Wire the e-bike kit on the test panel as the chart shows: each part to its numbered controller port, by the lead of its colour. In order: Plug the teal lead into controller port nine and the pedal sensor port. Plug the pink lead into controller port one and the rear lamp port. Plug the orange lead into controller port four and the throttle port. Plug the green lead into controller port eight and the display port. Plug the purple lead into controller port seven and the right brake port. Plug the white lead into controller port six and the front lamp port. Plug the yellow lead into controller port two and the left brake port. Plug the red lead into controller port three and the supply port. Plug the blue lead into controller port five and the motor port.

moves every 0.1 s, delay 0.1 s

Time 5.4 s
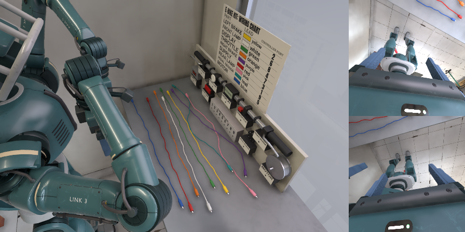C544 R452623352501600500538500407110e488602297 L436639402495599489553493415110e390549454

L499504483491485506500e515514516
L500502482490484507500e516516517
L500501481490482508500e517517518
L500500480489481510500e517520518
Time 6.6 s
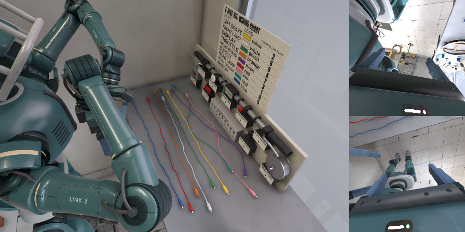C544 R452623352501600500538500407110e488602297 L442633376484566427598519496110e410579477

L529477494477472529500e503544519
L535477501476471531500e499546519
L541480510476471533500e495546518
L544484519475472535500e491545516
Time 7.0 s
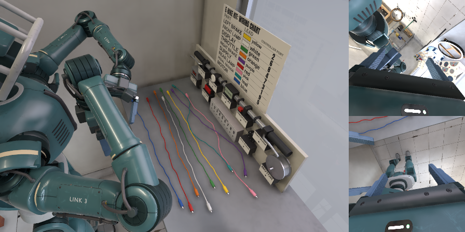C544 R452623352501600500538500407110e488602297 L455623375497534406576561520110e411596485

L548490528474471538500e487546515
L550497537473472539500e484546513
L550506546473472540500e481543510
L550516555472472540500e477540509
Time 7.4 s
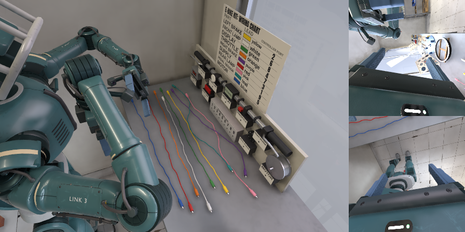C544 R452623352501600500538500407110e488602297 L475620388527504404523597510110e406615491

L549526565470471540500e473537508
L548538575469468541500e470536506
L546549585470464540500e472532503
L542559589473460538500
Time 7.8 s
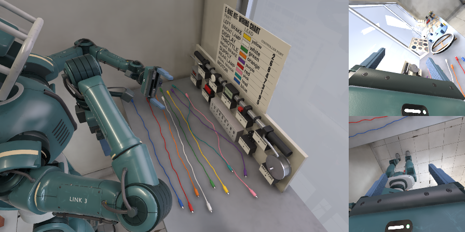C544 R452623352501600500538500407110e488602297 L493630412562494422474593472110e395631494

L535559582480461532500
L527552568488464526500
L520542553494468521500
L514535541499472519500e509513493
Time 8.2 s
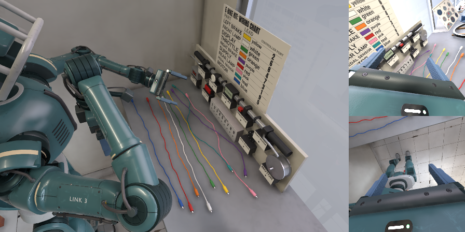C544 R452623352501600500538500407110e488602297 L509656448594517470466559426110e388640494

L508530534501475519500e513511492
L503526529502477518500e515509492
L498525525503478518500e516508492
L492524522503480519500e516508491
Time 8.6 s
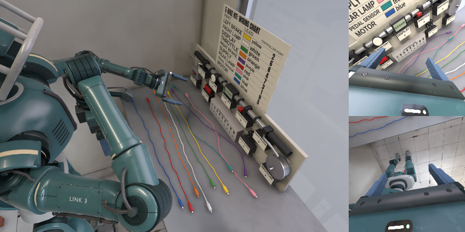C544 R452623352501600500538500407110e488602297 L512667461592539500478552417110e392644491

L487522519503481520500e515508491
L482521516502481520500e516508490
L479518512502482519500e515508490
L477515509502483519500e515508489
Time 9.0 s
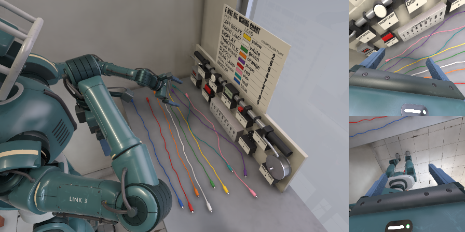C544 R452623352501600500538500407110e488602297 L506678470571565528489550414110e399648488

L476511505501483518500e515510488
L477507502499482515500e516513485
L480501499497478510500e516518480
L486495497496474502500e516524474
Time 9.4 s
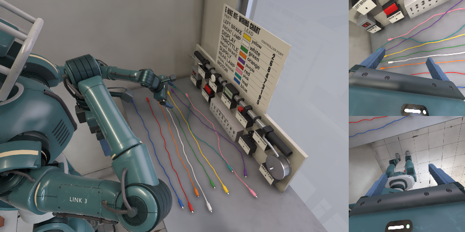C544 R452623352501600500538500407110e488602297 L496682472545579543500548412110e405652483

L494492498494472493500e513528470
L499493501493471487500e509529470
L500494506493471485500e505526471
L498498510493472484500e502525472
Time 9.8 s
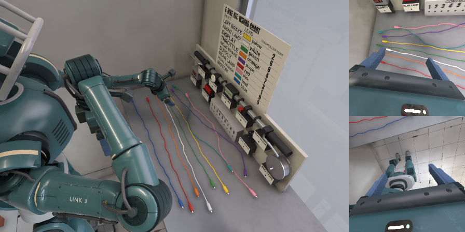C544 R452623352501600500538500407110e488602297 L494680472534580550534539414110e410663471

L494501513494472485500e499523473
L490506515494473487500e498522474
L487508515494473488500e497520475
L484511515495475490500e496517476
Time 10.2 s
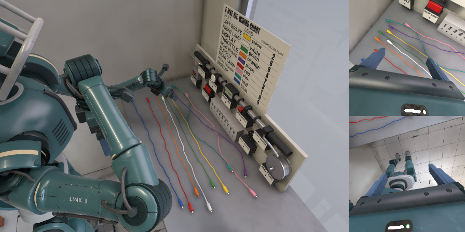C544 R452623352501600500538500407110e488602297 L491680477529578555572519434110e410673460

L481513514496476492500e495515477
L479515514497477494500e495514478
L478517512497478496500e495512480
L478517510497480497500e495510482
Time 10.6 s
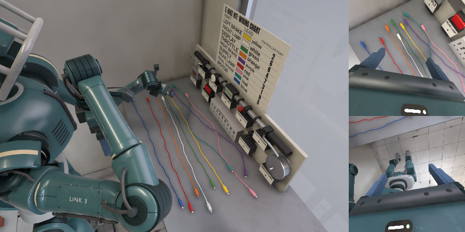C544 R452623352501600500538500407110e488602297 L482686484517579558594504467110e408679450

L478515509498482497500e495509483
L479514507498484498500e496508485
L481513505499486499500e496507487
L483512504499488500500e497505489
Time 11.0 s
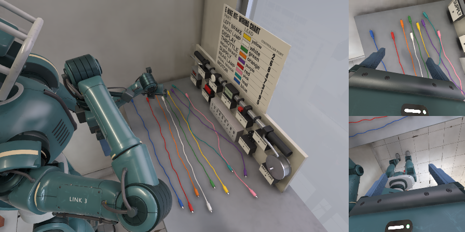C544 R452623352501600500538500407110e488602297 L474692488506581558599500489110e406683443

L485510503499490500500e497504491
L489507503499492500500e498502493
L493505502500495500500e499502495
L496504501500497500500
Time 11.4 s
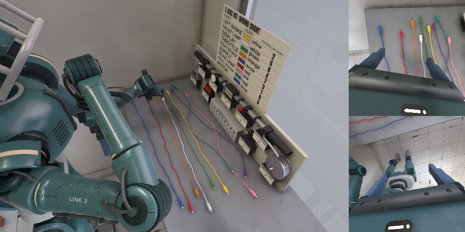C544 R452623352501600500538500407110e488602297 L468696489498582557600500505110e405685439

hold
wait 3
R499501501500501501500
R497501502501503504500
R495502504502505506500
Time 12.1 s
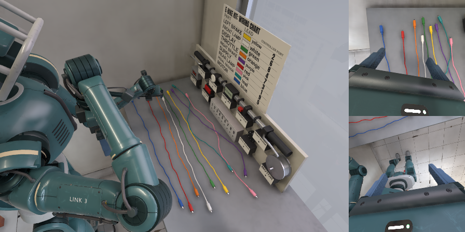C544 R452623353500600500537500407110e488602297 L467697489496582557600500507110e405686438

R493503505502508509500
R491503506502510512500e502513498
R490502508503512515500e502517498
R488502510503515517500e501517497
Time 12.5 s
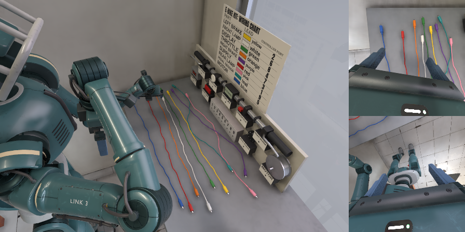C544 R449624354488599503527507404110e488605296 L467697489496582557600500507110e405686438

R487501512502518520500e500517495
R486498513501519523500e500520494
R486495514500522526500e500525493
R488493516498524529500e498525492
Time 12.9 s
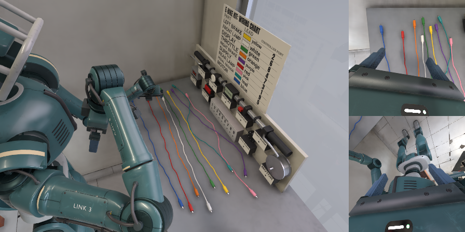C544 R444624359462592512500513401110e489613294 L467697489496582557600500507110e405686438

R490490518496526532500e496526491
R494486520493527536500e495527489
R499482521491528539500e493528487
R507481521488529542500e491530486
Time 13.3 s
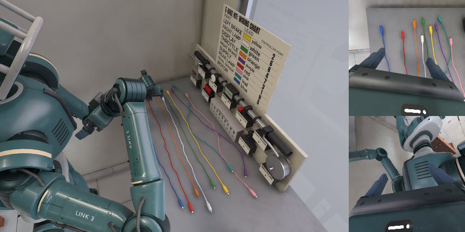C544 R439619367432568528460498408110e487624291 L467697489496582557600500507110e405685438

R515479522486529545500e489532485
R525480523484528548500e487532485
R535482523481528553500e485529485 L500499500
R546488520480526556500e482528482
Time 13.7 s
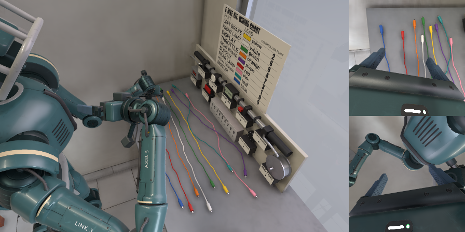C544 R445611376418526551444448436110e483636285 L467697489496582557600500507110e405685438

R558495518479525560500e480527481
R569504514479523562500e478525481
R577516508480522565500e476522481
R583531501482521568500e474520479
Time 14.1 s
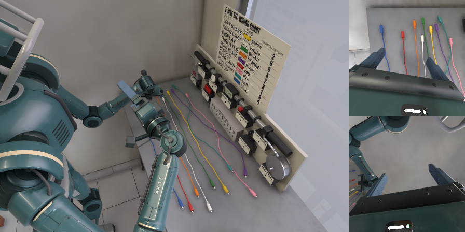C544 R468608384439482577494404473110e475647278 L467697489496582557600500507110e405686438

R587547493485521570500e473518479
R590563485488523572500e472517481
R587577478492526569500e473517485
R575582476495529558500e477518492
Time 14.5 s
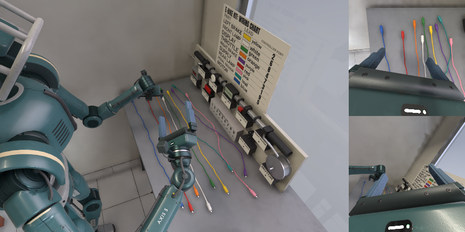C544 R499622383488467594568429484110e464655269 L467697489496582557600500507110e405685438

R560577482496530543500
R545564491494529527500
R532551502491526515500
R523537511488524505500
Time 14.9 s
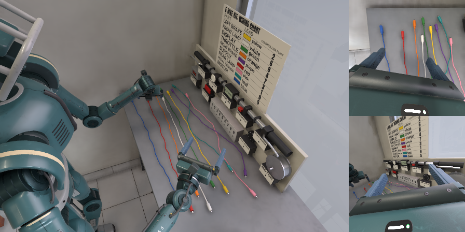C544 R531657374550490586586493449110e457663269 L467697489496582557600500507110e405686438

R515525518484521499500e498529537
R509516522482518498500e500526541
R505511524480516498500e501523544
R501508522480514499500e500520545
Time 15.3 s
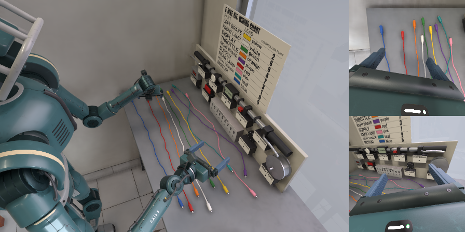C544 R539670380575507566566483427110e456675283 L467697489496582557600500507110e405685438

R497506518480513501500e499517545
R496506513482513504500e497514544
R496505507486514507500e497511543
R497507498490517511500e496508541
